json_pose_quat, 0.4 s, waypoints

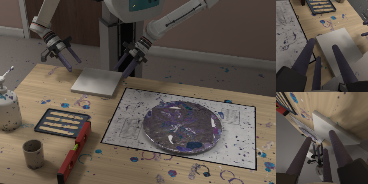R 268 -487 89, 73 31 -61, -56 -24 -79, 58. L 441 -321 93, 9 -76 -64, -82 -42 38, 58. Camera 1768 -1075 1063, -69 44 -58, 53 85 2
{"right": {"position": [0.268, -0.487, 0.089], "rotation": [0.367, -0.749, 0.493, -0.246], "gripper": 0.058}, "left": {"position": [0.441, -0.321, 0.093], "rotation": [0.354, 0.810, -0.406, 0.233], "gripper": 0.058}}

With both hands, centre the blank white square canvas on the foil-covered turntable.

{"right": {"position": [0.267, -0.483, 0.081], "rotation": [0.367, -0.749, 0.495, -0.244]}, "left": {"position": [0.434, -0.329, 0.080], "rotation": [0.353, 0.812, -0.403, 0.233]}}
